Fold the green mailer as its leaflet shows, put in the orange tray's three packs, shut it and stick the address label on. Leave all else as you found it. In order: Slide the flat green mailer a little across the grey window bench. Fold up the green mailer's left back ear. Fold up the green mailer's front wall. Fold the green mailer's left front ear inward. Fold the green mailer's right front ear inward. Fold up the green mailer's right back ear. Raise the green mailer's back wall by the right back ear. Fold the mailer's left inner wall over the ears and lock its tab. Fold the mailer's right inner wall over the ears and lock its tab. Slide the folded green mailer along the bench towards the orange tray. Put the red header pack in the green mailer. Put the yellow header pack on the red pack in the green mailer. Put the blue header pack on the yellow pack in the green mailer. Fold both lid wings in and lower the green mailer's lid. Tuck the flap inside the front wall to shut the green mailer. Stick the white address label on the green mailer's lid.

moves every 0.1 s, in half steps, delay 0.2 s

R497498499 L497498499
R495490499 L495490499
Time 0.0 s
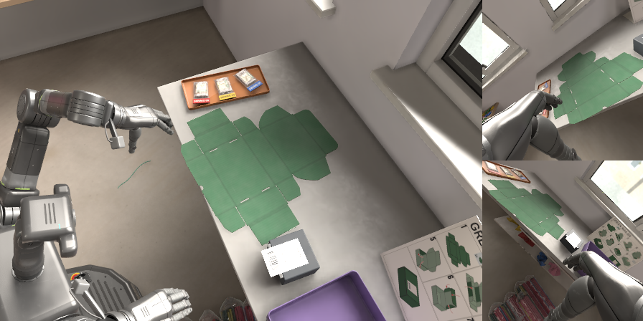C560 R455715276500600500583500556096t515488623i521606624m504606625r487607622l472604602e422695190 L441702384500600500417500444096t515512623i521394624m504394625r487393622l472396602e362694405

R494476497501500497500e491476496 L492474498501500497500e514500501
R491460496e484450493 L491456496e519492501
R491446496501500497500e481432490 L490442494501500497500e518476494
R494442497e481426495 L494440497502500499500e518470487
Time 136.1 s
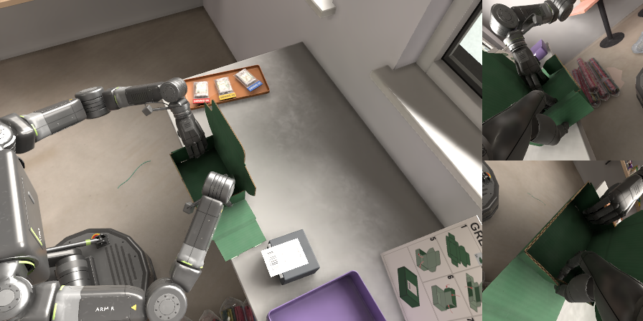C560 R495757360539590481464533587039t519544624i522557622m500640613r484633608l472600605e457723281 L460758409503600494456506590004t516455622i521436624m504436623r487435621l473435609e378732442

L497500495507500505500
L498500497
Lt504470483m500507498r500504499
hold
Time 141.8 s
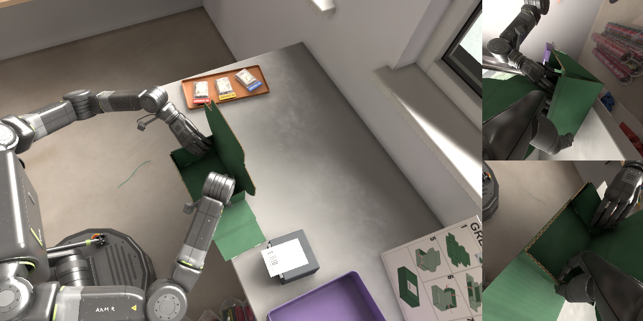C560 R495757360539590481464533587039t519544624i522557622m499641612r484633608l472600605e457723282 L469755412558581510465514592033t515475625i521425625m503430626r487429621l473428609e363741446

Lt500495499r500504500l500505500
L498500501497502499500t500495500r500504500l500505500
Lt500495500r500499500l500505500
L499500503497502499500l500505500
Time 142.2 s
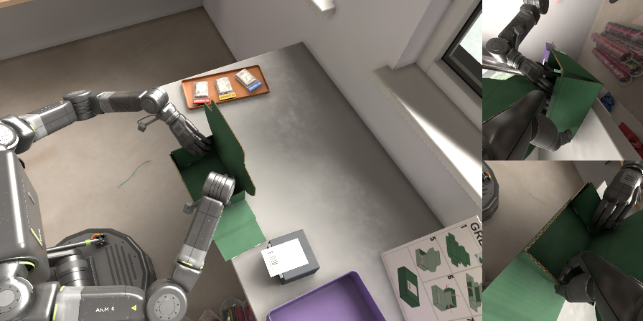C560 R495757360539590482464533587039t519544624i522557622m499641612r484633608l472600605e457723282 L469755412558581510464514592028t515469625i520425625m504429626r487433621l473434609e364741446

L499498503t500496500r500499500l500505500
L499498503497502499500t500495500l499500500
Lt500499499l500495500
L498500501499500498500t501486494i500508499m500506498r500502500l500492499
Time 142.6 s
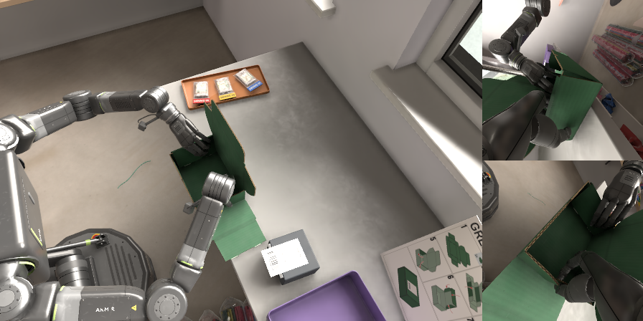C560 R495757360539590481464533587039t519544624i522557622m499641612r484633608l472600605e457723282 L469755412559581508466516593023t515465625i520425625m504429626r487433621l473439610e363741446

Lt503472487i500516497m500510497r500504499l500495499
Lt505464480i500521494m500513495r501506498l500497500
Lt505469482i500515495
Lt505471484i500510497m500508498r501506498l500502500
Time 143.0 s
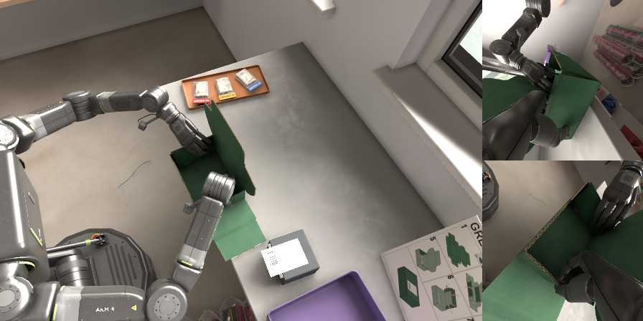C560 R495757360539590482464533587039t519544624i522557622m500641612r484633608l472600605e457723282 L469756413559580507466517593012t515459623i521431625m504432625r487434621l473432609e363742446

Lt504472484m500508498
L500494493496504498500
L501496497487508494500i499510497l500502500
L498498501482512489500
L498498504482514489500
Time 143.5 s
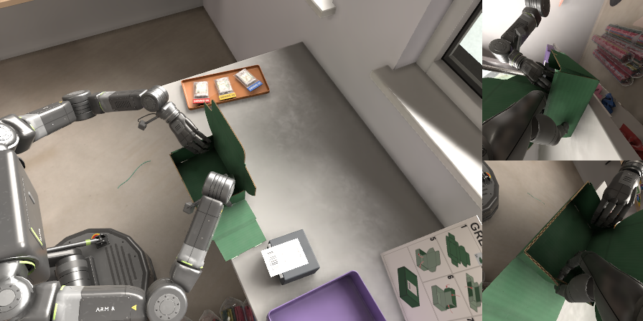C560 R495757360539590482464533587039t519544624i522557622m500640613r484633608l472600605e457723281 L469756413559580507467517593004t515455622i521436624m504436624r488436621l473433609e362742446

L498500504t504473485i500507498m500505498
L498500501499502498500t505469482i500508498l501501500
L496500498506496503500
L498500497509494504500
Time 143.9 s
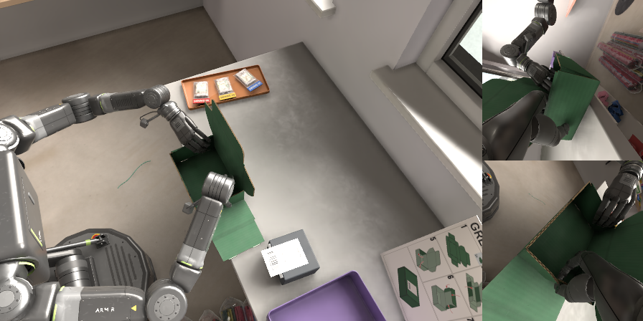C560 R494757360539590481464534587040t520544624i522557622m499641612r484633608l472600605e457723282 L469756413562578497472525593005t515457622i520437623m504438624r488437620l472433609e362744445

L500500496508494502500t505470483i500511497m500508497r500506498l500503499
hold
L498500497500500500500t505471484m501509496
hold
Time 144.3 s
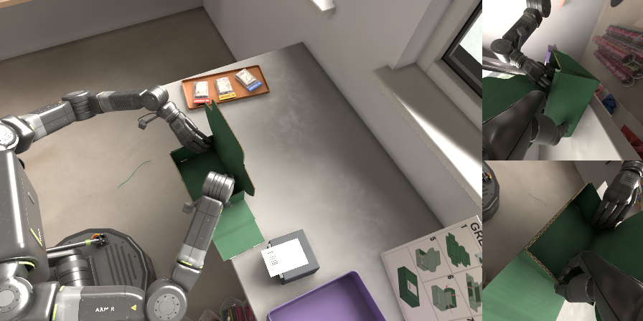C560 R494757360539590481464534587040t520544624i522557622m499641612r484633608l472600605e457723282 L469756414560580507466517593004t515455622i520436623m504436624r488435621l473433609e362741446

Ll501502500
Lt504473486i500509497m500508497
L501502495501498502500t503481491i500505499m500506498r500505499
L502502492504496502500t503486494i501502500m500504499
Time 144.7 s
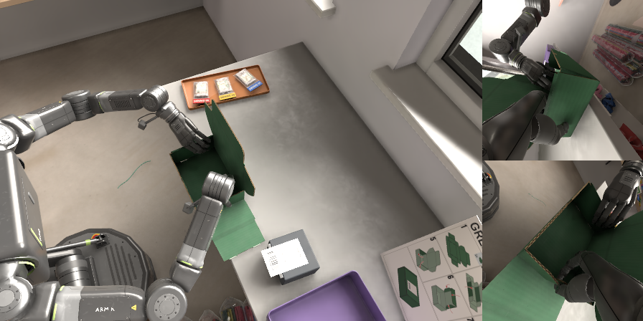C560 R494757360539590481464534587040t520544624i522557622m499641612r484633608l472600605e457723282 L469756414559580507466516593004t515455622i520436624m505436624r488435621l472433609e362741446

L502508492t502489495i501500500m500503499r500504499l501501500
L500514493t502491496i500499500
L500518493t502493497i500498500m500502499
L501522495t503494499i500498501
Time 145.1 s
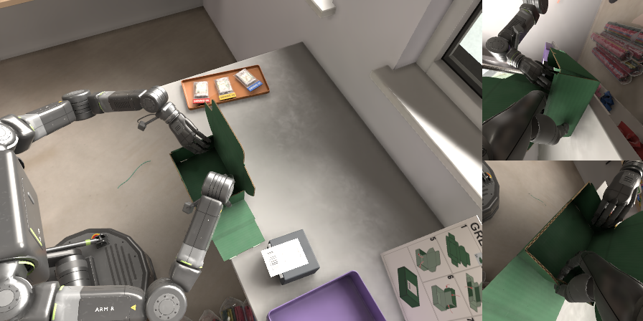C560 R494757360539590481464534587039t520544624i522557622m499641612r484633608l472600605e457723282 L469756413559580510465514592005t514456623i521436624m504436624r487436621l473434609e363741446

L501524495t504495499i500501500m500501500r501503499l499500500
L501520495i500501500m500500501r500502500
L501520497501500502500t504494498m500499501
Li500499500l500501500
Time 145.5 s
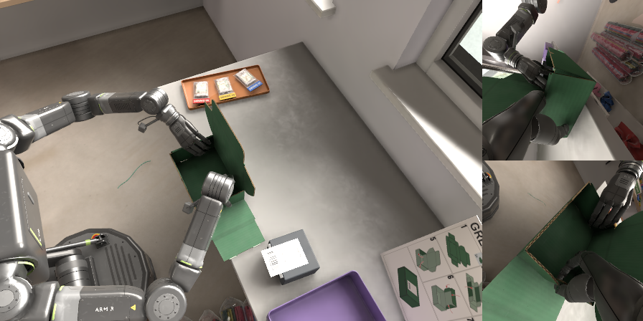C560 R494757360539590481464534587039t520544624i522557622m499641612r484633608l472600605e457723282 L469758413559580510465515592008t514458623i521435624m504436624r487437621l473434609e362742446

Lm500501499
Lt504494498
L502516496
L502518496
L501524497
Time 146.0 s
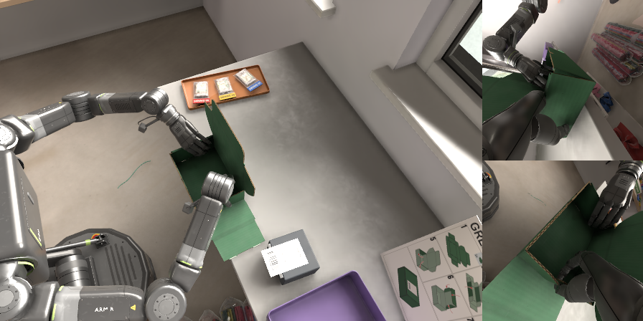C560 R494757360539590481464534587039t519544624i522557622m499641612r484633608l472600605e457723282 L469759413558581509464515592008t514458624i521434624m504436624r487437621l472434609e362742446

L501528497
L501532497t502492497r501500500
L501536497
L500542500
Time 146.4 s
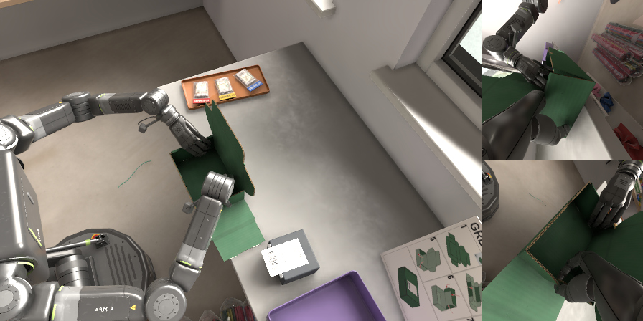C560 R494757360539590481464534587040t519544624i522557622m499641612r484633608l472600605e457723282 L469759413558581509464516592009t514459624i521434624m504437624r487437621l472434609e362742445

L500544500
hold
hold
L502540499
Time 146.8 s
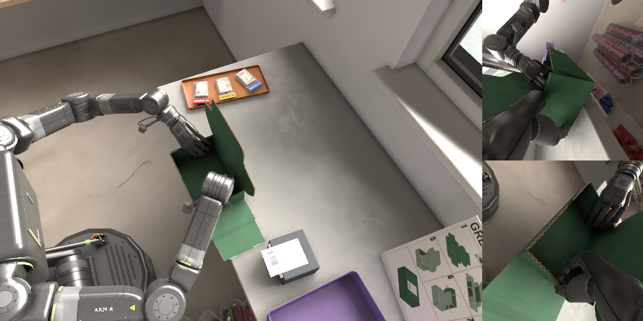C560 R494757360539590481464534587040t519544624i522557622m499641612r484633608l472600605e457723282 L469760413557581508464516592008t513458623i521434624m504437624r488436621l472434609e362743445

hold
hold
hold
L502530499
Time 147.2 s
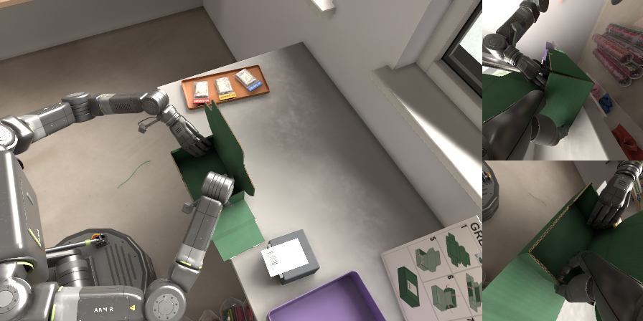C560 R494757360539590481464534587040t519544624i522557622m499641612r484633608l472600605e457723282 L468760413557582508463516592008t513458623i521434624m504437624r488436621l472434609e362743445

L502522499
L502514499
L502506499
L502504499
Ll500501500
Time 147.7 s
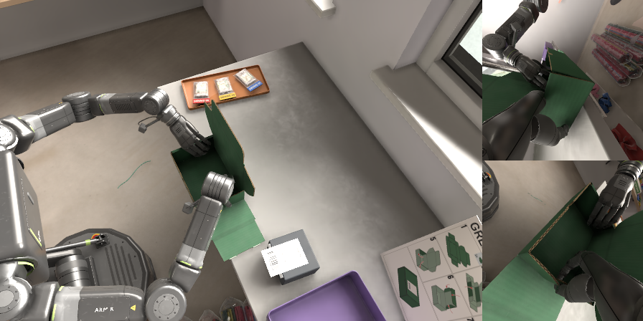C560 R494757360539590481464534587040t519544624i522557622m499641612r484633608l472600605e457723282 L468760413557582509464515592008t513458623i521434624m504437624r488436621l472434609e362742445

Lt502493498
Lt501493498
hold
Lt500496499
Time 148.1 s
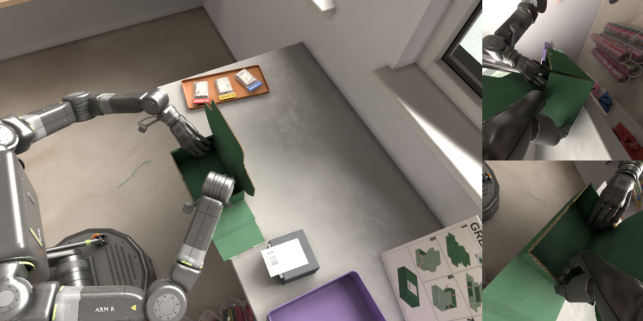C560 R494757360539590481464534587040t519544624i522557622m499641612r484633608l472600605e457723282 L469759413558581510464514592008t514458623i521434624m504436624r488436621l472435609e362742445

Lt500500499
Lt500501500i500499500m500499500r500499500l500499500
Lt500502500i500498500m500498500r500498500l500498500
Lt500502500i500497500m500497500r500497500l500497500
Lt500503500i500496500m500496500r500496500l500496500
Lt501514501i500490501m500491501r500491500l500492500
Lt501516501i500490501l500492500
Lt501514501i500493501m500495501r500496500l500495500
